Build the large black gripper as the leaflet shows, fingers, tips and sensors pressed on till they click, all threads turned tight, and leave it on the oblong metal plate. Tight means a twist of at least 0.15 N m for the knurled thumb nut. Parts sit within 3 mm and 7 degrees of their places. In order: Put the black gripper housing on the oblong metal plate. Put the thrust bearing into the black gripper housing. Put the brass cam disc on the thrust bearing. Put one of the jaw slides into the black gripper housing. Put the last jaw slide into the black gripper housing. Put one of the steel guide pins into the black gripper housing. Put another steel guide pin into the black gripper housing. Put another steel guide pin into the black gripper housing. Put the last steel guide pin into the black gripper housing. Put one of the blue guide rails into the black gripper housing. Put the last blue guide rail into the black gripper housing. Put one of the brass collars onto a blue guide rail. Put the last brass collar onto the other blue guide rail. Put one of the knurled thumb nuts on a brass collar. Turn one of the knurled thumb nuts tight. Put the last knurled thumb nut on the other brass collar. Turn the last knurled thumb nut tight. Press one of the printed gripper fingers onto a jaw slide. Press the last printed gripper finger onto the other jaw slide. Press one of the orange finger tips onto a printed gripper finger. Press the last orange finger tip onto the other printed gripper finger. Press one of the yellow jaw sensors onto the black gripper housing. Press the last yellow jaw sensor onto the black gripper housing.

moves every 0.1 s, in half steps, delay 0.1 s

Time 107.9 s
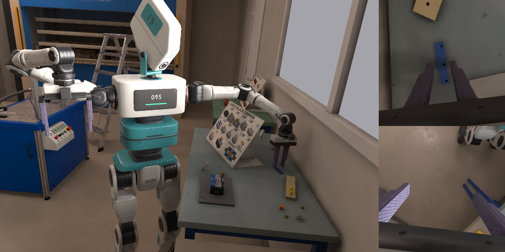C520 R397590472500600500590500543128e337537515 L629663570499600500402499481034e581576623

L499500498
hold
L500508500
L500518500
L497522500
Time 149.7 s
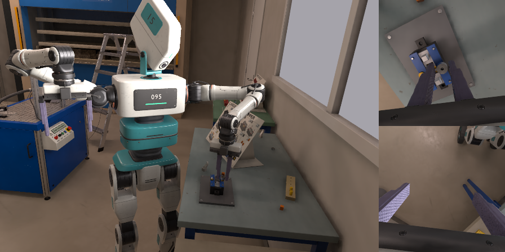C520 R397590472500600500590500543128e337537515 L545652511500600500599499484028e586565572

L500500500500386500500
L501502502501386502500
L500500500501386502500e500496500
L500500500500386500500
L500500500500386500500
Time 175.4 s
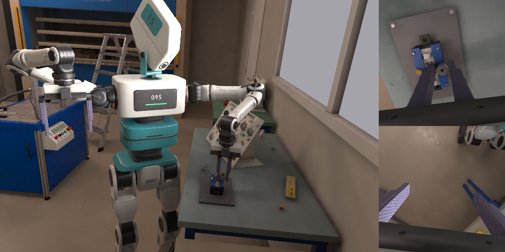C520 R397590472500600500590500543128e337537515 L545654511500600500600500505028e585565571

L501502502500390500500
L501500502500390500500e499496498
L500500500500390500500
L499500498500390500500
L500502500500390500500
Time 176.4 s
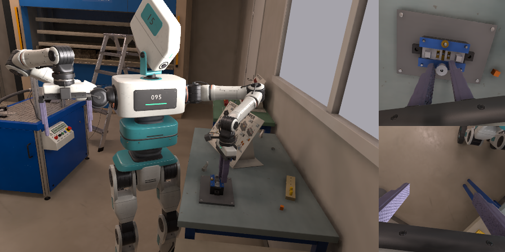C520 R397590472500600500590500543128e337537515 L545654511500600500477500597028e585565571

L500500500500500500472
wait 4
L500502500
L500504500
L500508500
hold
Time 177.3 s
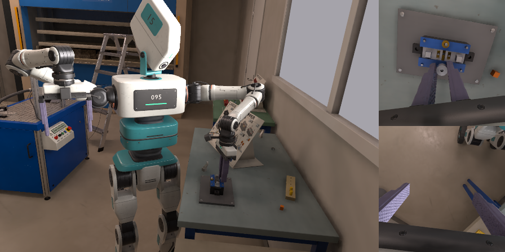C520 R397590472500600500590500543128e337537515 L545654511500600500477500597020e585565571

L500510500
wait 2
L500510500500524500500
L500510500500548500500
L500510500500556500500
L500510500500556500500e498500494
L500510500500556500500e498498494
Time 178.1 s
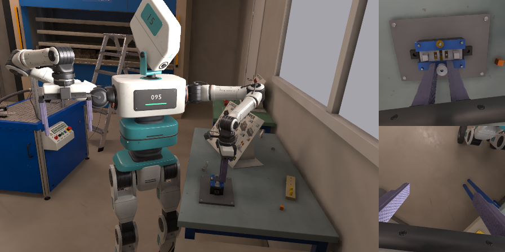C520 R397590472500600500590500543128e337537515 L545654511500600500510500599020e585565571

L500510500500556500500e499500498
L500510500500556500500e500502500
L500510500500552500500
L500510500500540500500
L500510500502526499500
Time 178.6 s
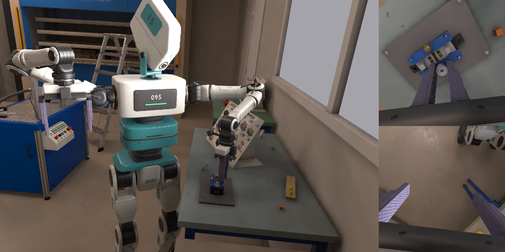C520 R397590472500600500590500543128e337537515 L545654511500600500556500583020e585565571

L500510500502520499500
L500510500501520502500
L500510500501520502500
L500510500500520500500
L500510500500534500500
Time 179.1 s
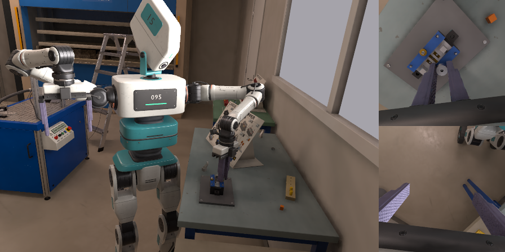C520 R397590472500600500590500543128e337537515 L545654511500600500571500570020e585565571

L500510500500548500500
L500510500500554500500
L500508500500556500500e499498498
L500508500500556500500e499496498
L500508500500556500500
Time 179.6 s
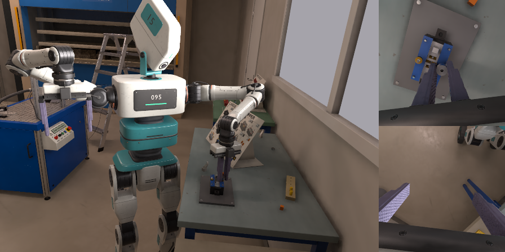C520 R397590472500600500590500543128e337537515 L546654511500600500595500531020e585565571

L500508500500556500500
L499508498500556500500
L499508498500556500500
L499508498500552500500
L499508498500532500500
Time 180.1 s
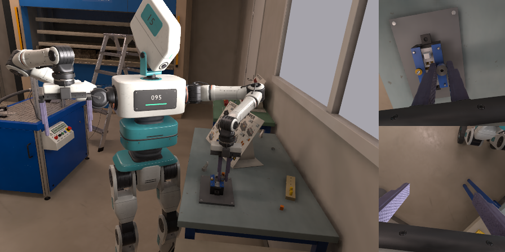C520 R397590472500600500590500543128e337537515 L546654511500600500598500480020e585565571

L499508498500512500500
hold
hold
L499506498
L499502498500500500510
L499502498500500500508
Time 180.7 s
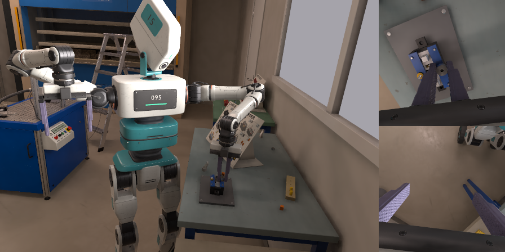C520 R397590472500600500590500543128e337537515 L546654511500600500596500471020e585565571

hold
hold
L500500500500492500500
L501498502500456500500e499492498
L500498500500416500500
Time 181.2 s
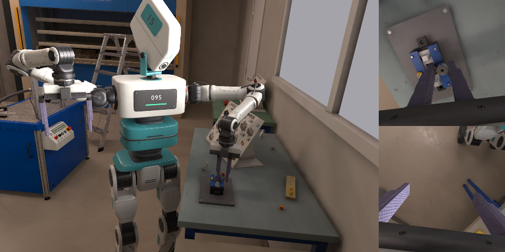C520 R397590472500600500590500543128e337537515 L545654511500600500599500485028e585565571

L500498500500396500500
L500498500500392500500
L500498500500394500500e499496498
L500498500500394500500
L500498500500392500500
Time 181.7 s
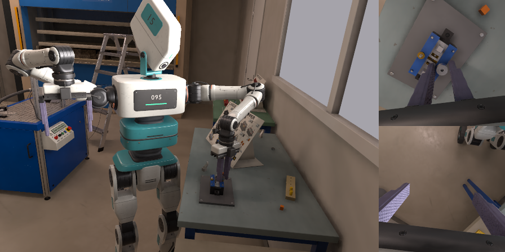C520 R397590472500600500590500543128e337537515 L545653511501600500566499575028e585564571

L500498500500392500500e501498502
L500498500498394501500
L500498500498394501500
L498500501500394500500e499496498
L500498500500394500500
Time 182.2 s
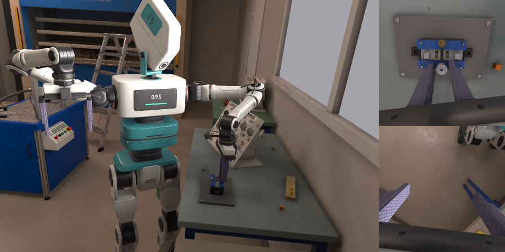C520 R397590472500600500590500543128e337537515 L545653511500600500471500596028e585564571

L500498500500392500500
L500498500500392500500e500498500
L500498500498394501500
L500498500498394501500
L500498500500394500500e499498498
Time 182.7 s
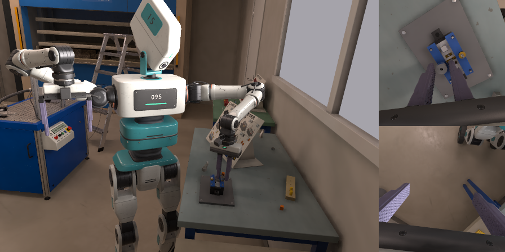C520 R397590472500600500590500543128e337537515 L545652511499600500403499525028e586564572

L500498500500400500472
L499500498500438500500
L500500500500478500500
hold
hold
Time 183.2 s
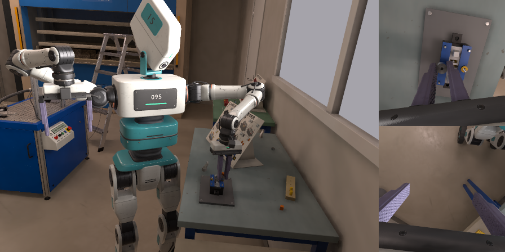C520 R397590472500600500590500543128e337537515 L545652511499600500403499477020e585564572

hold
L500500500500508500500
L500502500500550500500
L500504500500592500500e499494498
L500504500500610500500
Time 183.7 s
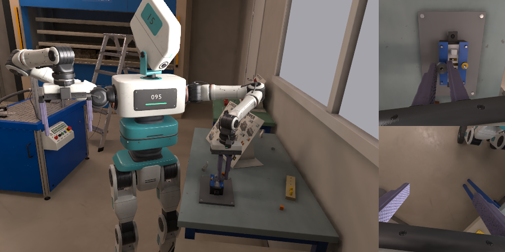C520 R397590472500600500590500543128e337537515 L545652511499600500403499524020e585563571

L500506500500614500500
L500508500500616500500
L500510500500608500500
L500510500500566500500e498498494
L500510500500524500500e498498494
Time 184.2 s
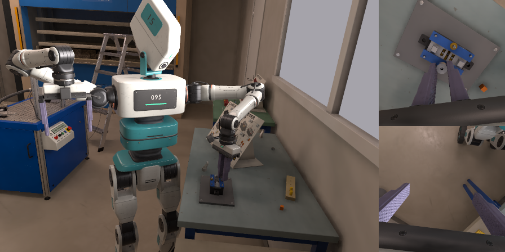C520 R397590472500600500590500543128e337537515 L545652511500600500452500588020e585564571

hold
hold
L500510500500522500500
L500510500500546500500
L500510500500556500500
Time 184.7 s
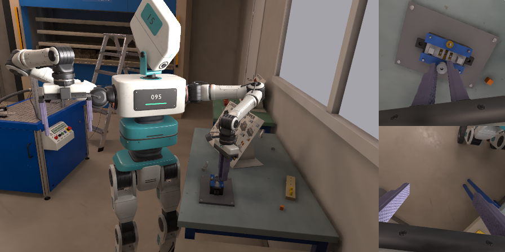C520 R397590472500600500590500543128e337537515 L545652511500600500469500595020e585564571

L500510500500558500500
L500510500500558500500
L500510500500556500500e500496500
L500510500500556500500
L500510500500558500500
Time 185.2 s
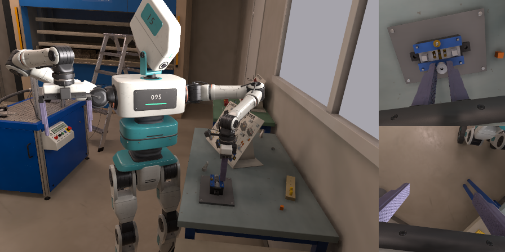C520 R397590472500600500590500543128e337537515 L545652511500600500522500597020e585564571

L500510500500558500500
L501510502500554500500
L501510502500536500500
hold
hold
